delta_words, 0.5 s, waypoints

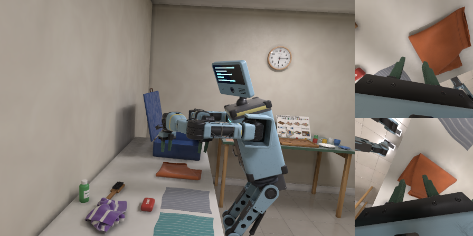R 197 471 1624, -9 100 4, -75 -4 -66, 45. L -44 465 1586, -3 100 2, 74 1 67, 45. Base. Camera 662, 1 16 99, 100 -6 0

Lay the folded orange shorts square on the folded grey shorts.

R left 9 down 16 near 3 tipnear 3 cw 33 tipright 3 L left 10 down 10 near 1 tipnear 1 cw 34 tipright 1 B500500500
